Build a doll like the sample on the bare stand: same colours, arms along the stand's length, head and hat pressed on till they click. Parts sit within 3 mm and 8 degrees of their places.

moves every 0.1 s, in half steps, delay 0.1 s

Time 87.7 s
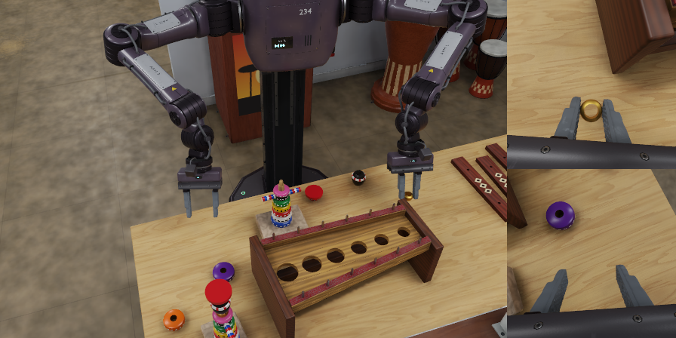C544 R454744459499588453400500502060e404659541 L592747472502591458400500495027e637658555

L403448493500514500500
L403450493500514500500e449474450
L401454493501512502500e441472449
L401454493500512500500
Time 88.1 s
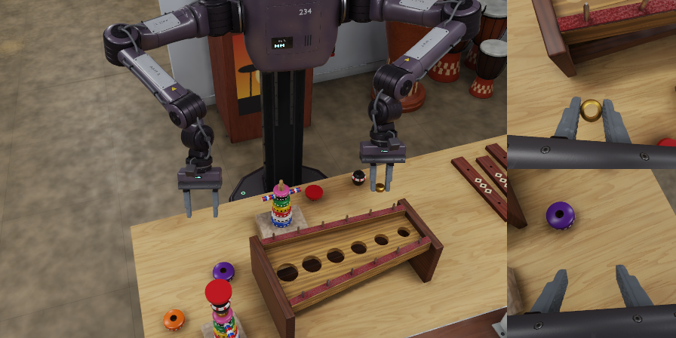C544 R454744459499588453400500502060e404659541 L568734470498591458400500506027e624651542

L399456494500512500500
L401456493500512500500
L401460493500512500500
L399462494500512500500
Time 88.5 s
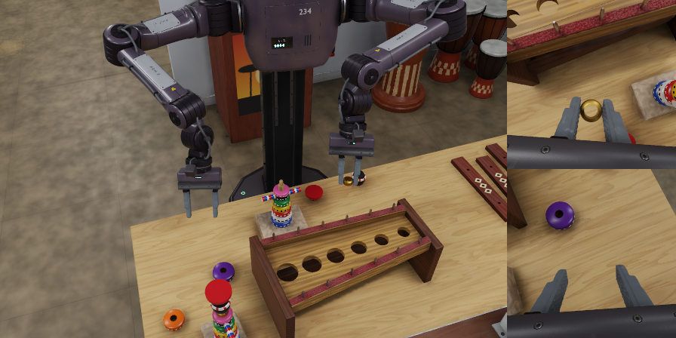C544 R454744459499588453400500502060e404659541 L548726468494591459401500514027e614648535

L397464495498512501500
L399466494498512501500e417482474
L401472493498512501500e413484479
L403478493500512500500
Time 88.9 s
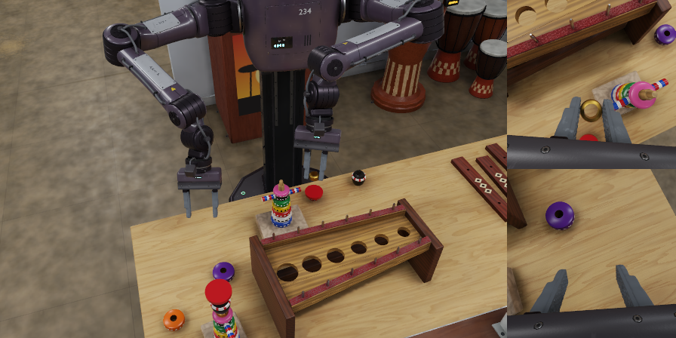C544 R454744459499588453400500502060e404659541 L525718466491591459403500523027e596644528

L422490495500508500500
L446496498499504503500
L474500501499502503500
hold
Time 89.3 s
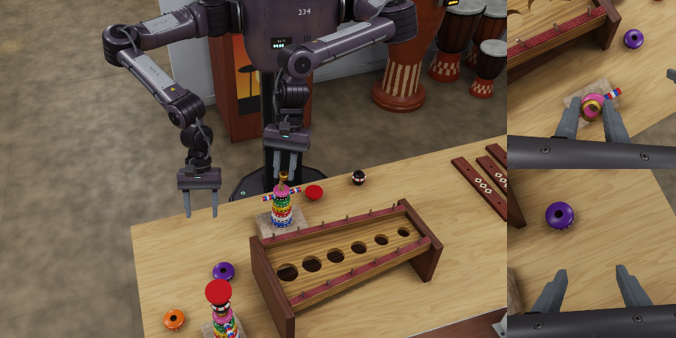C544 R453744459499588453400500502060e404659541 L507716465488591460404500529027e581643526

hold
hold
hold
hold
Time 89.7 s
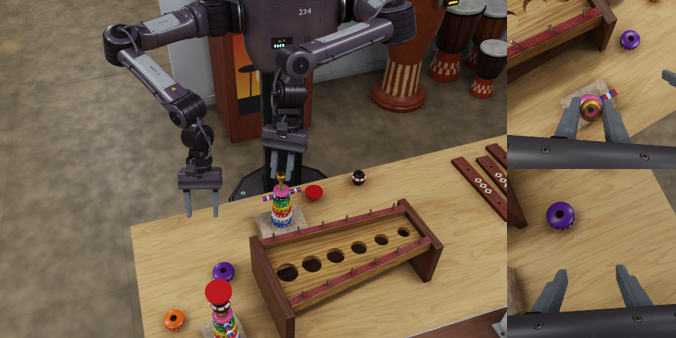C544 R454744459499588453400500502060e404659541 L506716464487591460404500529027e580643526

hold
L505498504
hold
hold
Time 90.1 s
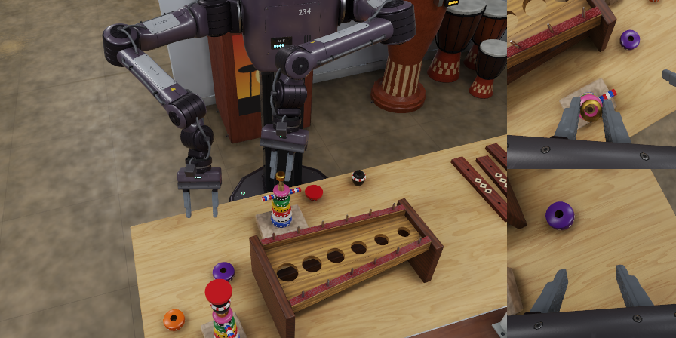C544 R453744459499588453400500502060e404659541 L506716464487591460404500530027e581643526

hold
L501506502
L500514500
L500522500
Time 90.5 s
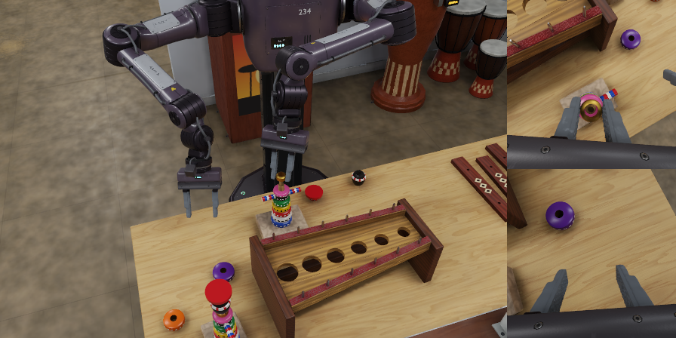C544 R454744459499588453400500502060e404659541 L506717464487591460404500529027e581644526

L501524502
L502528503
L502532503
L502526506
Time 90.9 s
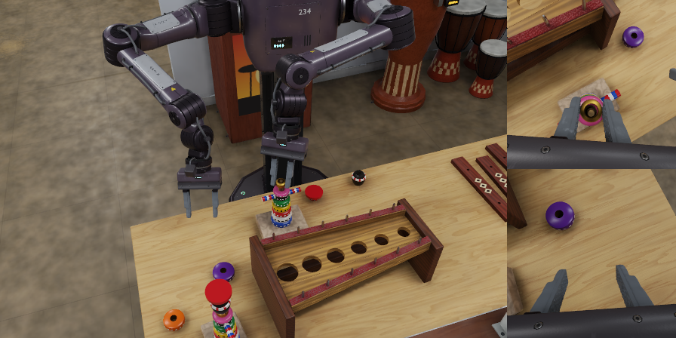C544 R454744459499588453400500502060e404659541 L506722464487590459404500529027e580646525

L501526504502500499519
L501508502
hold
hold
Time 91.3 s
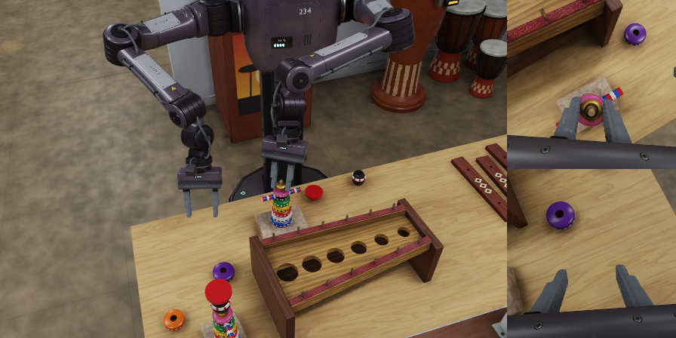C544 R454744459499588453400500502060e404659541 L506726464488591460404500529034e580648525

hold
hold
hold
hold
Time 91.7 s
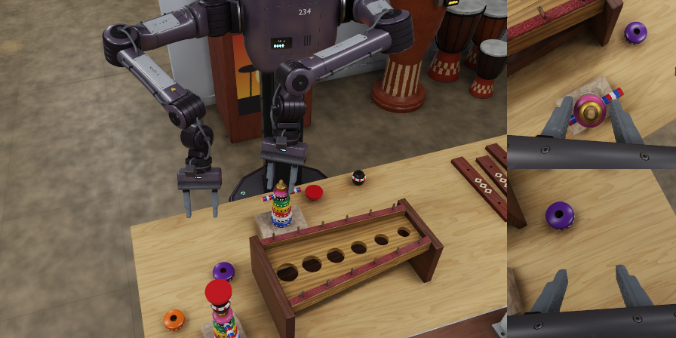C544 R454744459499588453400500502060e404659541 L506726464488591460404500529046e580649524

hold
L518484519
L537470540
L560478556500498500500
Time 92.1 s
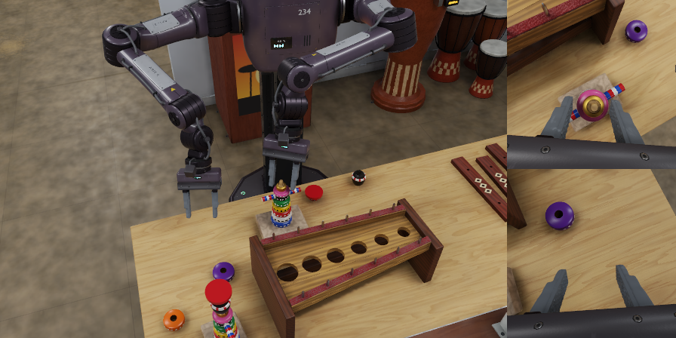C544 R453745458499588453400500502060e404659541 L508724467488591460404500529046e582648525

L578496565502498499512
L586514565503498501500
R501498502 L586524562503498501500e581506527
L585532561503498498500
